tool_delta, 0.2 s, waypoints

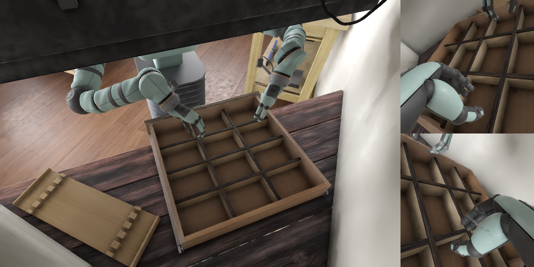R -33 526 451, 17 98 -5, 82 -17 -54, 28, tips 13 19 105, 17 60 106, 3 59 106. L 181 527 527, -19 98 8, 35 0 94, 27, tips 13 -19 104, 18 -60 105, 3 -59 105. Base. Camera 1452, -3 76 65, 100 3 0

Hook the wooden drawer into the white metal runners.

R485493498502490485501t500500500i500500500m500500500 L492502498495492516500t500500500i500500500m500500500 B500500500
